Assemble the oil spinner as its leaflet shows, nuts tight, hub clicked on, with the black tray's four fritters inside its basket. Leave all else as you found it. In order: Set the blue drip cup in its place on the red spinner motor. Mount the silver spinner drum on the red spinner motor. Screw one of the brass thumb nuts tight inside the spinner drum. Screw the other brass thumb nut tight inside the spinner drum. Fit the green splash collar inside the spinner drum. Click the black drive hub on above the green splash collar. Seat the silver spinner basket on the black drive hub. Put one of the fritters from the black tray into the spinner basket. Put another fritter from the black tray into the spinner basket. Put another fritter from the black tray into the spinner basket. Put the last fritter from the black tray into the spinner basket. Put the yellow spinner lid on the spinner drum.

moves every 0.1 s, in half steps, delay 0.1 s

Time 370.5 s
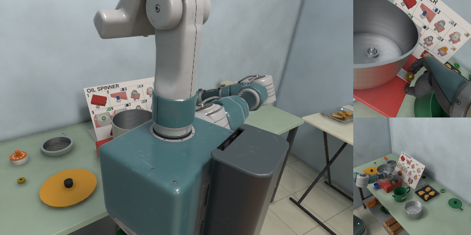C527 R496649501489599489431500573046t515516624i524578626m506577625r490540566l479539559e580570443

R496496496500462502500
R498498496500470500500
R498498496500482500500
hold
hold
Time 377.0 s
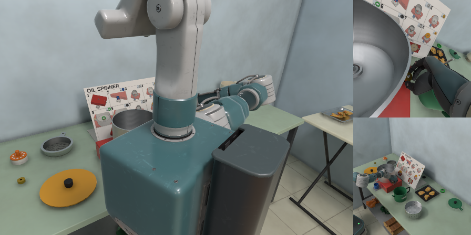C527 R497649501485599496473500596016t520529623i523568626m506551618r490543556l478541551e580569444

Rt497484501i500513500m501530507l501498506
Rt495491501i500506500m501525505r500499506l500500504
Rt495498501i500499501m500507502r500500504l500500502
Rt497502500i500497500m500497500r500500503l500500502
R500498496500494500500r500500502
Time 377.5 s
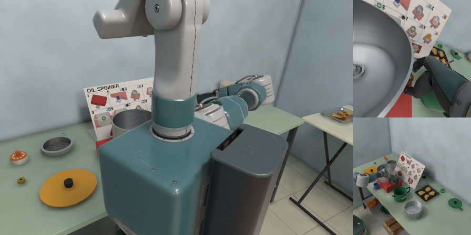C527 R496649501484599495473500596052t517514624i524579625m507583626r490541563l478540556e579570444

R494498494500482500500m500497500
R492498494500468500500r500500502l500500502
R494498494500462500500r500499501
R498498498500460500500r500499501
R500498498500460500500r500499501
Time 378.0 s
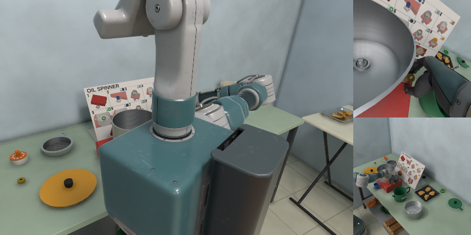C527 R495649501485599492456500590046t516516624i523577625m506578625r490541565l478540559e580569443

R500498498500460502500l501499501
R500498498500460502500
R500498498500460500500
R498498498502460500500
R498498498502466500500
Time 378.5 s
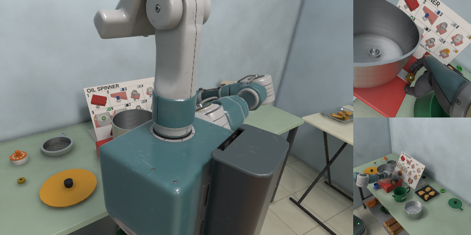C527 R496649501489599487428501569046t516516624i523577625m506578625r490540566l479539560e579570444

R500498496500480500500
hold
hold
hold
hold
hold
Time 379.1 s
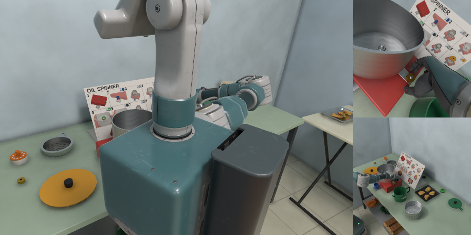C527 R495649501491599486418500557046t516516624i523577625m506578625r490540566l479539560e578571445

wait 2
Rt499504500i500496500m500495500
Rt499510500i500490500m500490500
Rt500511500i500488500m500488500
Rt500511500i500488500m500488500
Rt500510500i500489500
Rt500502500i500499500m500498499
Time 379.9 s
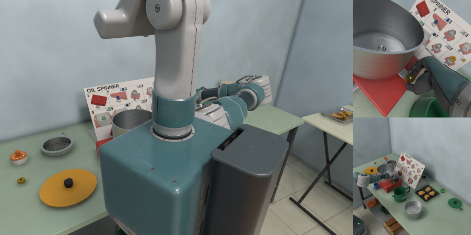C527 R495649501490599486418500557023t515528624i524566626m506566626r490540566l479539560e578571445

Rt501511496i499495497m499493496r500500498l500501498
Rt503525490i498488495m499487493r500500497l500500497
Rt504533485i497482493m499481491l501500497
Rr500500497l501500497
R502498498500504500500t504532485i497481493m499480491r500500497
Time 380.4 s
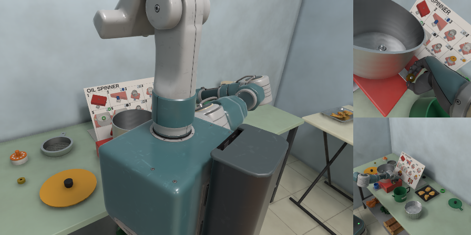C527 R495649501491599486418500557019t515531623i524564625m506565625r490540563l479539557e578571445

R500498498500516500500t505532486l500500498
R500496498500526500500r500500497l500500498
R502496500502532500500
R502498500502532500500t505533485i496483494r500501497l500501498
R502498498500534500500
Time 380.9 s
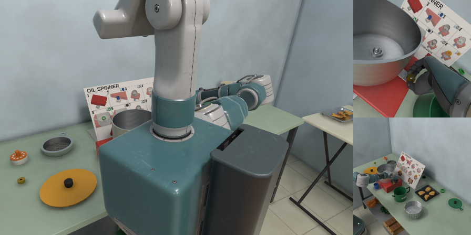C527 R495649501488599488429500570018t514531623i525562625m504564625r490540559l479539554e579570444

R502498500500534500500
R504498500500532500500t508532485r499501498l500501498
R504498498500532500500
R504498498500532500500
R504498500500534498500i497482493r500502499l500501499
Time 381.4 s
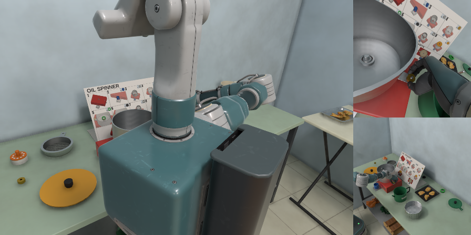C527 R495649500485598491450500587017t511531623i524563625m504565625r490541557l478541551e580569444

R504498498500534498500
R504498498502530498500t512532486
R504498500502522500500
R504496500500518500500t515532486m501480491
R504496500500514500500
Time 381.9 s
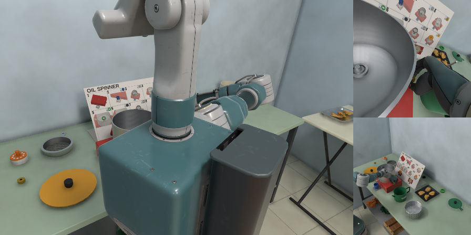C527 R495649501483598495471500596017t508531623i524562625m504565625r490543556l478542551e579569444

R504498500500514498500
R504498498500512498500t517533485i496483493
R504498498500512500500
hold
R500498496500500500500t518533485i496482493
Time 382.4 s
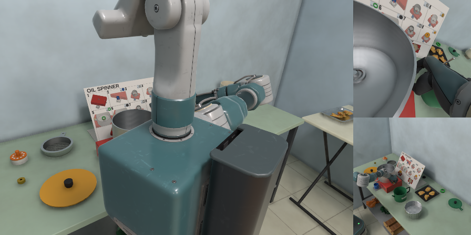C527 R495649501483598496479500598017t508531623i525562625m506565625r490543556l478542551e578570445

hold
Rt519533484i496482492
R502498498
hold
Rt515531487i496483493m499481492
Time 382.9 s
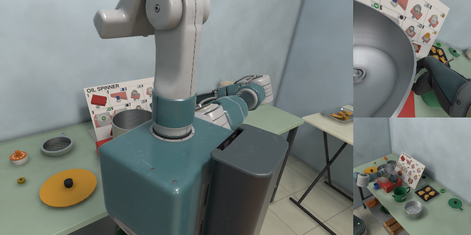C527 R495649501483598496477500597018t510531623i525562625m506565625r490543556l478542551e579570445

Rt508515496i498492498m500491497
Rt499500500i500500501m501500500
Rt500499500i500501500m500501500
Rt500499500i500502500m500501500
R500498496t501498499i500502499m499502499
